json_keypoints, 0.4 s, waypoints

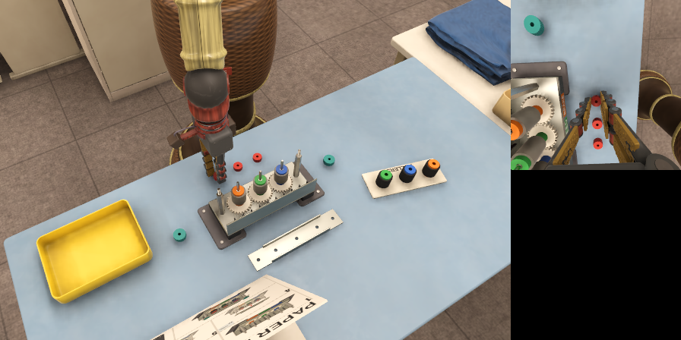R 554 -32 24, 0 -1 -100, -92 -40 0, 19. Base. Camera 1100 -4 817, -56 6 -82, 12 99 0
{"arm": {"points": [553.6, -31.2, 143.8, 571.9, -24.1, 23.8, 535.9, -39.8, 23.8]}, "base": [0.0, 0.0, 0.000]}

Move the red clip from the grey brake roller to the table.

{"arm": {"points": [553.6, -31.4, 141.5, 579.4, -21.1, 21.5, 528.6, -43.3, 21.5]}}
